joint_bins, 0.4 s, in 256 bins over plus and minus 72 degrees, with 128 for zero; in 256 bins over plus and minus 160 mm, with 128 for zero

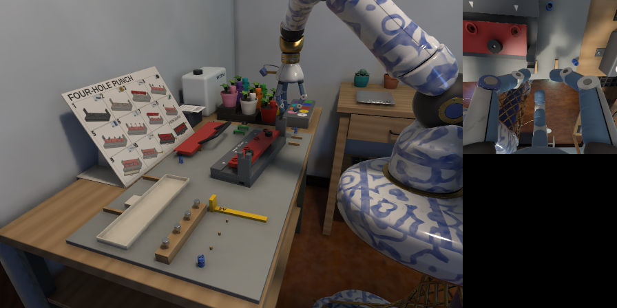R joints 1 44 -60 97 42 65 50, 415 -317 146, -1 1 -100, -55 -83 -1, 34, tips 0 -25 147, 21 13 146, -22 13 147. Torso joints 521. Base. Camera 262 648 453, 32 -83 -45, -94 -34 -3

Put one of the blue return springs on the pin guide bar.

150 144 134 114 138 129 125 62 128 128 128 128 128 128 128 128 128 128 128 128 128
